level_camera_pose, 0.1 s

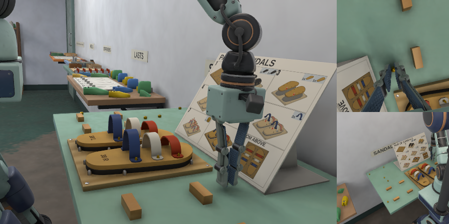R 135 257 546, 0 100 0, -91 0 -41, 11. Base. Camera 283, 1 23 97, 100 -5 0
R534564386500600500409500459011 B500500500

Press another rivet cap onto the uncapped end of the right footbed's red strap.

R525559392500600500409500459000
